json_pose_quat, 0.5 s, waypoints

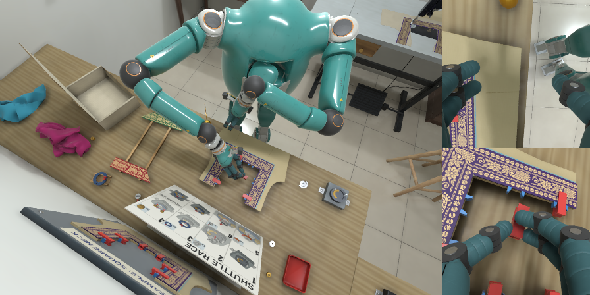R 491 -82 65, 35 59 -73, 94 -17 31, 5, tips 0 -13 145, 12 7 146, -12 13 147. L 269 -126 122, -9 -24 -97, -92 40 -2, 75, tips 0 47 146, 12 -45 147, -12 -45 147. Base. Camera 742 -144 858, -41 -3 -91, -7 100 0
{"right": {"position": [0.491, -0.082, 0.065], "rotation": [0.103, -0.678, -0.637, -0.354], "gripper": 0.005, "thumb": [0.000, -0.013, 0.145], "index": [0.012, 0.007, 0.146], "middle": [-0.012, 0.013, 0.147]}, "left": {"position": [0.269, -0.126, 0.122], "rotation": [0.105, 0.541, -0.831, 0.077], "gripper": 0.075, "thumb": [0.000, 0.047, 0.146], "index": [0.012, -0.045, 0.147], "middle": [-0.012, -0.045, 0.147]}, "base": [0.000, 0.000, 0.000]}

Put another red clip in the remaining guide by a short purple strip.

{"right": {"position": [0.493, -0.060, 0.058], "rotation": [0.115, -0.652, -0.662, -0.351], "gripper": 0.000, "thumb": [0.000, -0.010, 0.145], "middle": [-0.012, 0.008, 0.146]}, "left": {"index": [0.012, -0.046, 0.147]}}
